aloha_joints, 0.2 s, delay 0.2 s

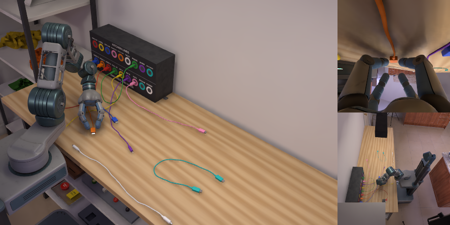R joints -23 -8 32 125 44 66 80, 378 17 38, -48 -62 -62, 29 -78 55, 42, tips 0 -31 157, 30 0 158, 0 31 158, -31 0 158. Torso joints 576. Base. Camera -324 -940 1026, 63 48 -62, 64 -77 5
[-0.400, -0.144, 0.557, 2.181, 0.776, 1.155, 1.388, 0.26, 0.000, -0.031, 0.157, 0.030, 0.000, 0.158, 0.000, 0.031, 0.158, -0.031, 0.000, 0.158, 0.576, 0.000, 0.000, 0.000]

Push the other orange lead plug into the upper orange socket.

[-0.404, -0.128, 0.579, 2.180, 0.741, 1.129, 1.417, 0.26, 0.000, -0.031, 0.157, 0.031, 0.000, 0.158, 0.000, 0.031, 0.158, -0.031, 0.000, 0.158, 0.576, 0.000, 0.000, 0.000]
